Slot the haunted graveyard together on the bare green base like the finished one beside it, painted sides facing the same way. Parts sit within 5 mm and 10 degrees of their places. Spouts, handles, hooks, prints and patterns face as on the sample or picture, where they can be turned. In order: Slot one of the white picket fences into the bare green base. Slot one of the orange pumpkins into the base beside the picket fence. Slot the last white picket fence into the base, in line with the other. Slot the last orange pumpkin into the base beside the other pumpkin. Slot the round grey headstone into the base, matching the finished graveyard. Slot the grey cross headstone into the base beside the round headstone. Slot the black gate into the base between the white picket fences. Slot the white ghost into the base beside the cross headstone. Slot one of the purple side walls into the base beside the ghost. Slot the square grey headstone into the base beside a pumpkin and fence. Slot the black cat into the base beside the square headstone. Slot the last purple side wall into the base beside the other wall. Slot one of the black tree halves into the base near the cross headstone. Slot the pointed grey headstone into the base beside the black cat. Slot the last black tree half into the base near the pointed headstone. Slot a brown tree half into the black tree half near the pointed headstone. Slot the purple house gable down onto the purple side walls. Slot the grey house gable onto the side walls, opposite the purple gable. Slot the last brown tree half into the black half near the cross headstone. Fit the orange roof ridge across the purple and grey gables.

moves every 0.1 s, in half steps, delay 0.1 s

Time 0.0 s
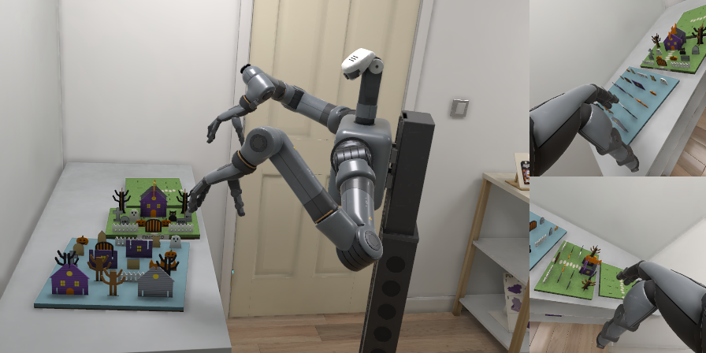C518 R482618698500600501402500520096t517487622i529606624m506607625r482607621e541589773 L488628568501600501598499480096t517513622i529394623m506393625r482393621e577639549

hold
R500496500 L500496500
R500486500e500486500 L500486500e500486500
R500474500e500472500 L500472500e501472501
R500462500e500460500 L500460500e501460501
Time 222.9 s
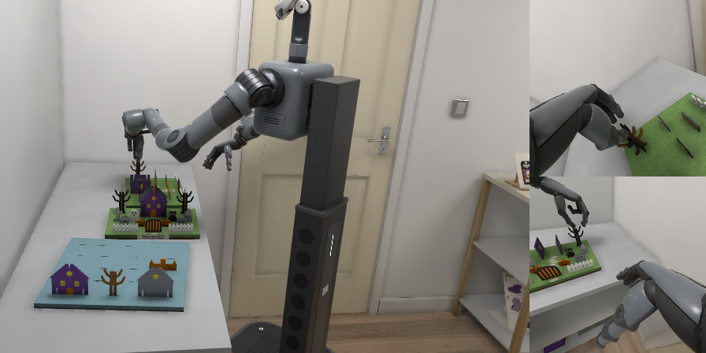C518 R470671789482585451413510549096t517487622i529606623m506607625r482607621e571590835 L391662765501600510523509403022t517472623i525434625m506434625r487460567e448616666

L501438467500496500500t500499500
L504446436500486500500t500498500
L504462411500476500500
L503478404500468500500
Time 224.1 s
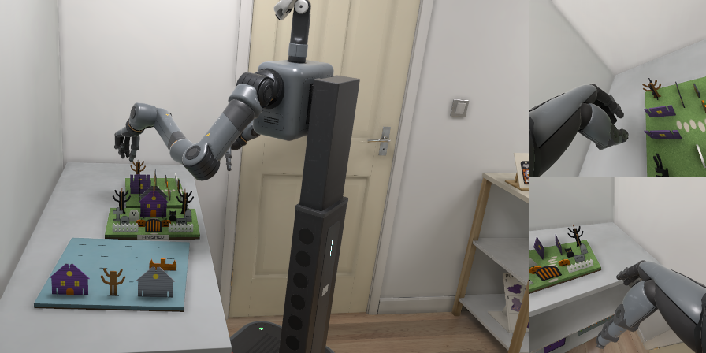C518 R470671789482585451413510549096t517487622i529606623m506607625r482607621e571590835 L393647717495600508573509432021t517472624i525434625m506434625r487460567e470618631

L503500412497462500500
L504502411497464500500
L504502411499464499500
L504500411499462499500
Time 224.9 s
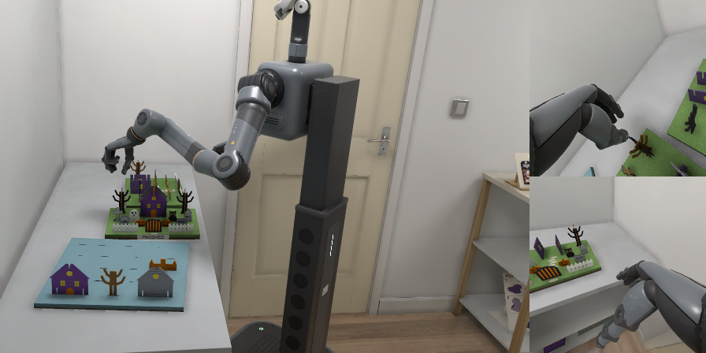C518 R470671789482585451413510549096t517487622i529606623m506607625r482607621e571590835 L394647678494600503598507483021t517472624i525434625m506434625r487460567e493620621

L503500409497464500500
L503502412499462501500
L503502412500462500500
L503500409499462499500
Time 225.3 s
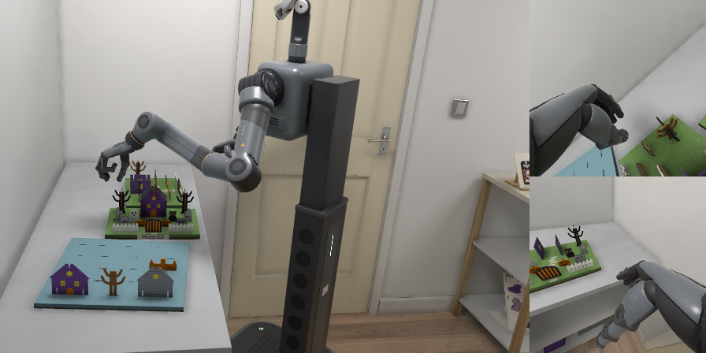C518 R470671789482585451413510549096t517487622i529606623m506607625r482607621e571590835 L395647659493600501599507511021t517472624i525434625m506434625r487460567e501621621

L503500409499462499500e514498497
L503500412499462499500
L503502412499462499500
L501502411500464500500
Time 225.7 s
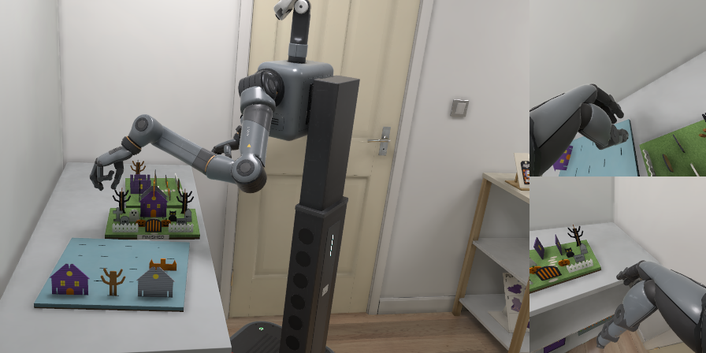C518 R470671789482585451413510549096t517487622i529606623m506607625r482607621e571590835 L396647639494600499592506538021t517472624i525434625m506434625r487460567e505621621

L501502411500464500500
L504500411499462499500
L503500412499462499500
L501502411499462499500e486496497
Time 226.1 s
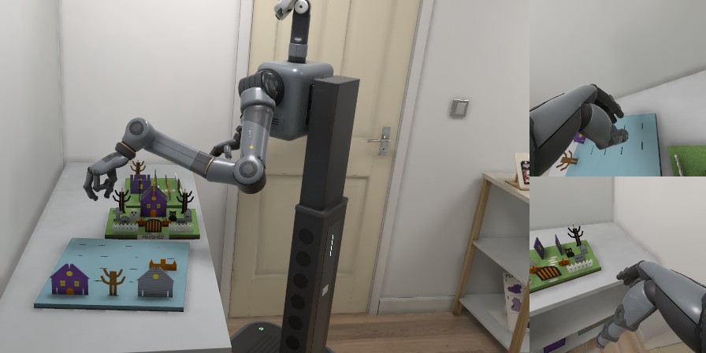C518 R470671789482585451413510549096t517487622i529606623m506607625r482607621e571590835 L397648619495600498578505563021t517472624i525434625m506434625r487460567e505622622

L501502411500462500500e483494494
L503500409500462500500
L503500409500462500500
L501500411500464500500
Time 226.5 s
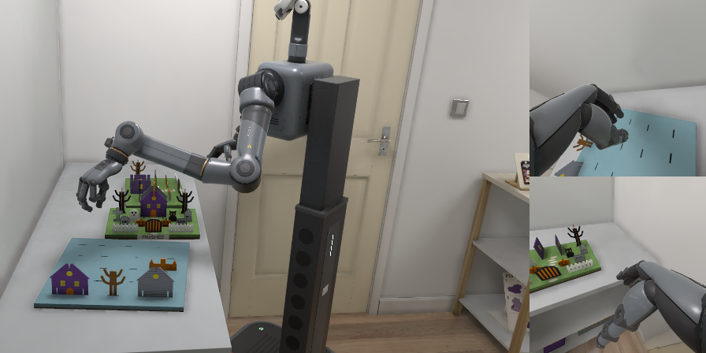C518 R470671789482585451413510549096t517487622i529606623m506607625r482607621e571590835 L398648599497600497557504582021t517472624i525434625m506434625r487460567e502621622

L503502412499464499500
L503502412499462499500
L501502411500462500500e460484492
L503504409500462500500e458478489
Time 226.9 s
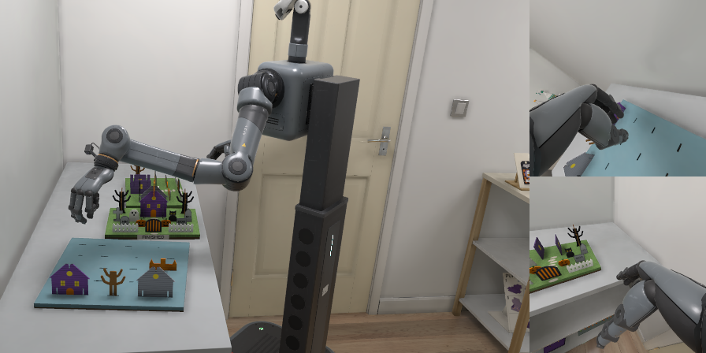C518 R470671789482585451413510549096t517487622i529606623m506607625r482607621e571590835 L398648582498600497535504594021t517472624i525434625m506434625r487460567e494620621

L503508409500462500500
L504516408500464500500
L503526409500468500500
L501538422499480499500
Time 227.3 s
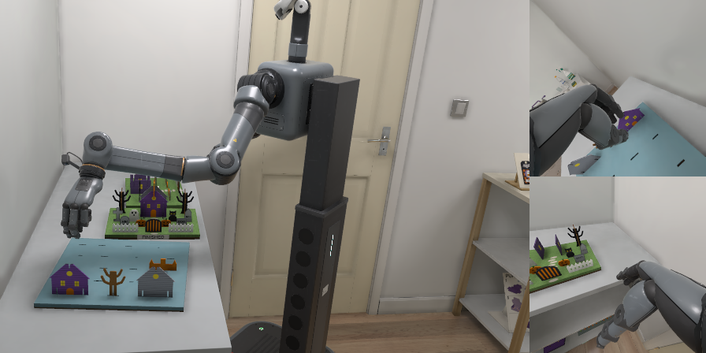C518 R470671789482585451413510549096t517487622i529606623m506607625r482607621e571590835 L399650560500600497504503600021t517472624i525434625m506434625r487460567e484615619

L500546441499490499500
L501544467
L500532489
L500516500
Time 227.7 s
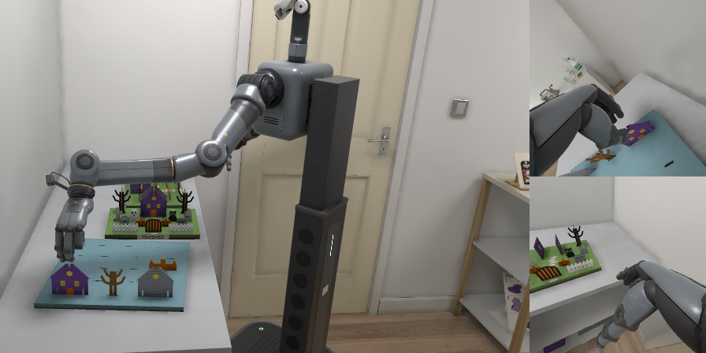C518 R470671789482585451413510549096t517487622i529606623m506607625r482607621e571590835 L400659547501600498493502600021t517472624i525434625m506434625r487460567e476611619

hold
hold
hold
L500512500499500501500t500494500i500505500m500505500
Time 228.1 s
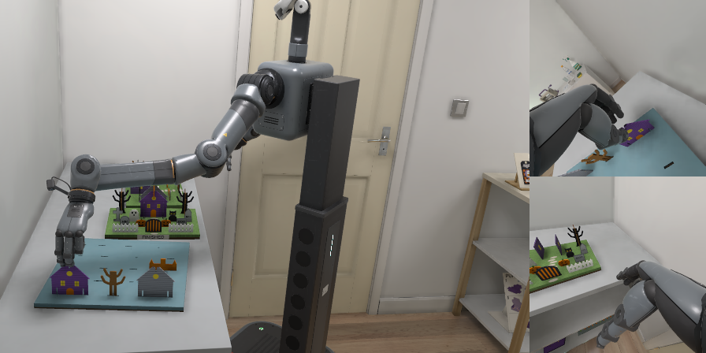C518 R470671789482585451413510549096t517487622i529606623m506607625r482607621e571590835 L400661547501600497493503600021t517472624i525434625m506434625r487460567e476611620

L499524501
L500528503t500494500i500505500m500505500
L500526500t500494500i500505500m500505500
L500520500t500494500i500505500m500505500
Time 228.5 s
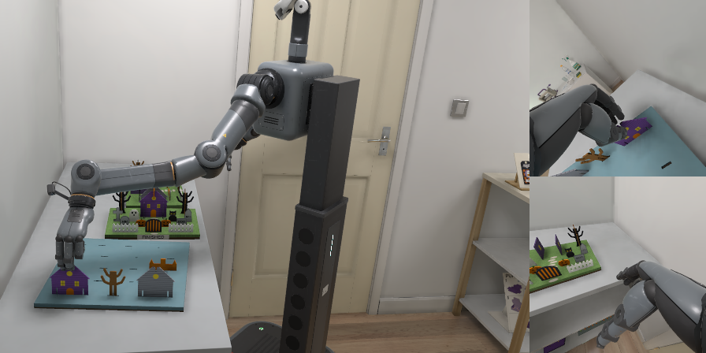C518 R470671789482585451413510549096t517487622i529606623m506607625r482607621e571590835 L400665547500600497493503600011t517467624i525439625m506439625r487460567e475612621

L500512500t500494500i500505500m500505500
L500506500t500494500i499505500m500505500
Lt500497500i499505500m500505500
Lt501493497i500503498m500503498
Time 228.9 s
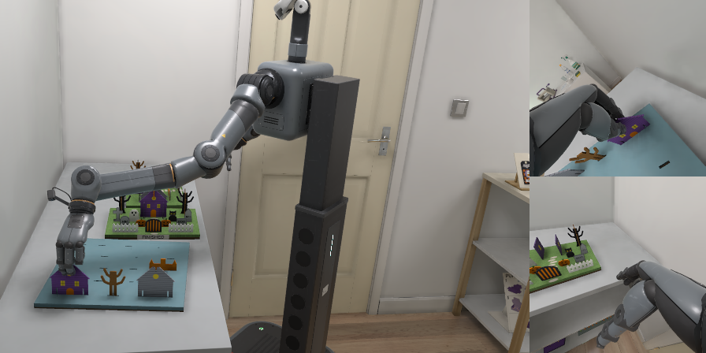C518 R470671789482585451413510549096t517487622i529606623m506607625r482607621e571590835 L400669547500600496493504600001t517461625i524444625m506444625r487460567e475613622

Lt502481492i499508496m500507495r500500497
Lt504471486i499512494m500511493
Lt504470485i499514494m500513493r500500497
Lt504472486r500500497
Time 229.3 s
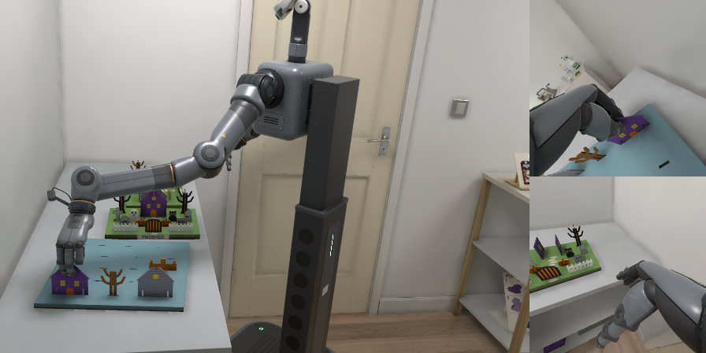C518 R470671789482585451413510549096t517487622i529606623m506607625r482607621e571590835 L400669547500600496493504600000t516459623i524445624m506445624r487460565e475613622

Lr500500497
L500496500r500500497
L500488500r500500497
L500474503
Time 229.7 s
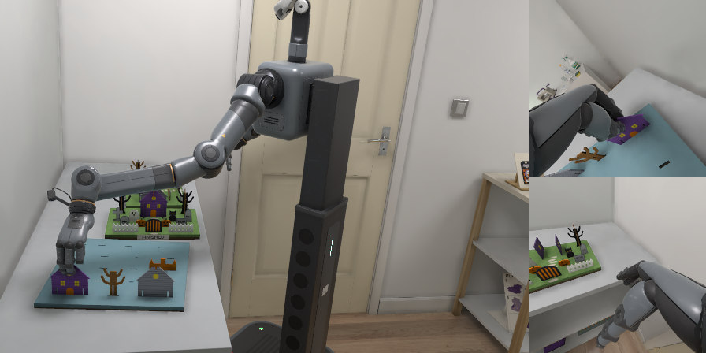C518 R470671789482585451413510549096t517487622i529606623m506607625r482607621e571590835 L400669547500600496493504600000t516458623i524445624m506445624r487460561e475613622

L501456516499502499500r500499497
L499442533499504499500
L497440559500512500500e540514491
L494446582500524500500i499515494r500499499e551520494
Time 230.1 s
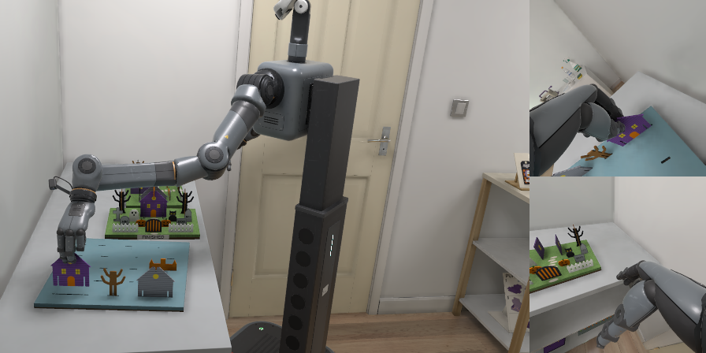C518 R470671789483585451413510549096t517487622i529606623m506607625r482607621e571590835 L399660550501600496495504600000t516458623i524445624m506445624r487459558e478613620

L494458593500532500500e551522500
L494466596500536500500
L494472599500536500500
L492476602501536499500
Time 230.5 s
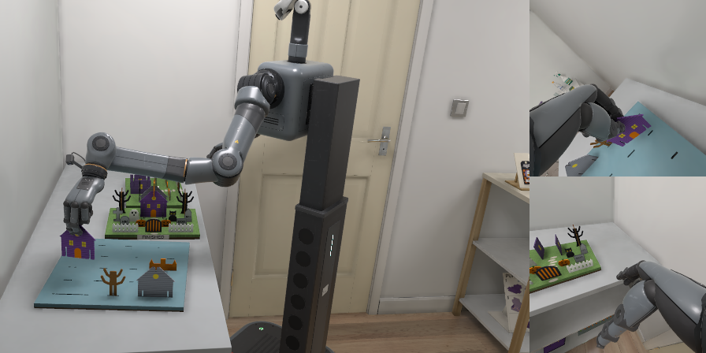C518 R470671789482585451413510549096t517487622i529606623m506607625r482607621e571590835 L398650569499600495516505598000t516458623i524445625m506445624r487458557e489618620

L492480605501538499500
L492480605500538500500e525506503
L493480606500536500500e518504501
L493480606501534499500e511504503
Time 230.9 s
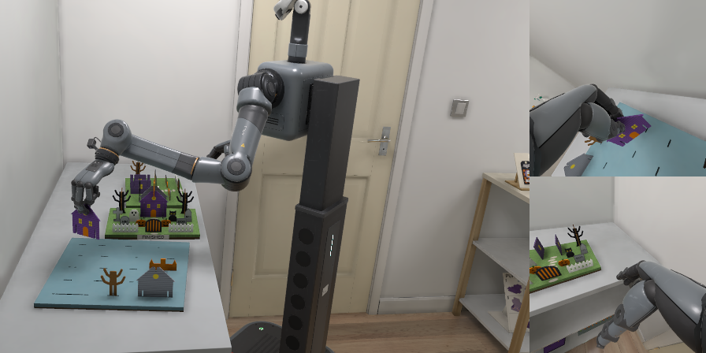C518 R470671789482585451413510549096t517487622i529606623m506607625r482607621e571590835 L396645591498600495543506590000t516458623i524445625m506445624r487458557e496621622

L494482607501534499500e506506506
L494482607500532500500e503506506
L497482607500530500500e497506506
L499482606500530500500e493504507
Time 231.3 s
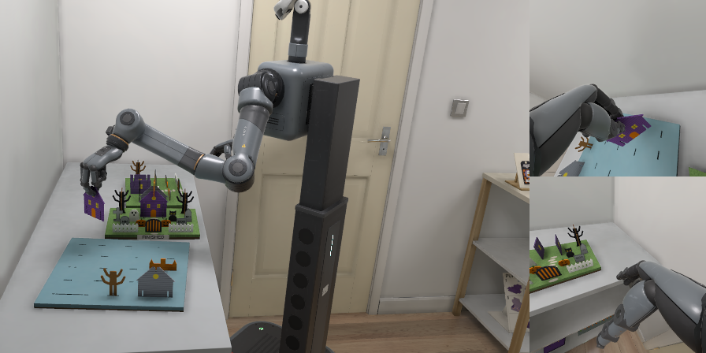C518 R470671789482585451413510549096t517487622i529606623m506607625r482607621e571590835 L395641615497600495564506577000t516458623i524445625m506445624r487458557e497622623

L502484606501528501500e489504508
L502486606503526500500e483506509
L504490606501526499500t505473487i499515493r500499500e477506511
L504490606500524500500e475506514
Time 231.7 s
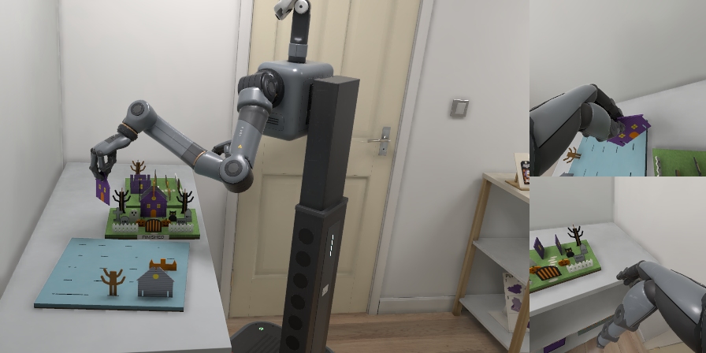C518 R470671789482585451413510549096t517487622i529606623m506607625r482607621e571590835 L394637638495600496578506562000t516458623i524445625m506445624r487458557e495623624

L507490606500522500500e472506517
L509492607500522500500e469506520
L510492606500522500500e466506523
L511494605501520499500e462508527
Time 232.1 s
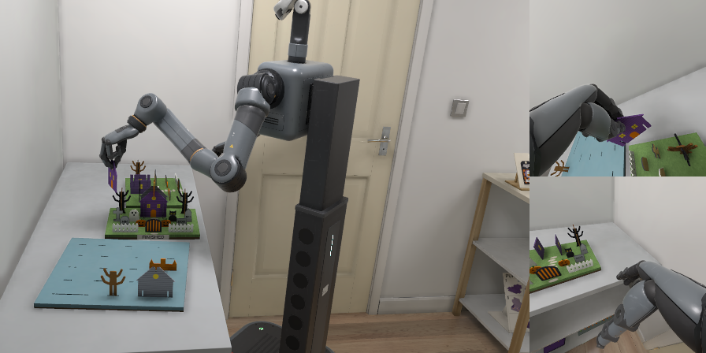C518 R470671789482585451413510549096t517487622i529606623m506607625r482607621e571590835 L395635658495600496587507549000t517459623i524445624m506445624r486457557e489624628

L513496606503518500500e460510531
L514498607503516500500e460510537
L516498606500514500500
L517498605500514500500
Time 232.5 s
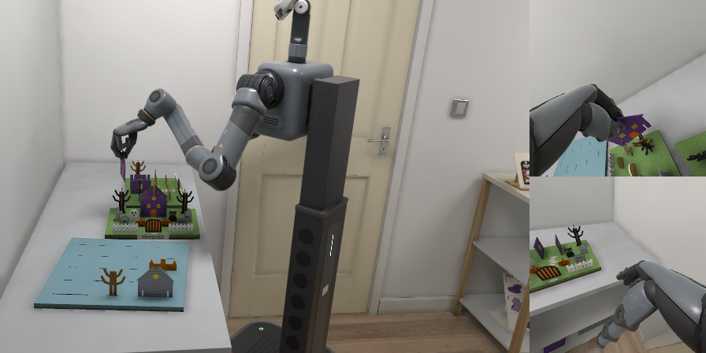C518 R470671789482585451413510549096t517487622i529606623m506607625r482607621e571590835 L398634685494600497594507534000t517459623i524445624m506445624r486457557e480626634

L517500605501514499500
L517504605501512499500
L517508605501510501500
L517514605501508501500e469504562
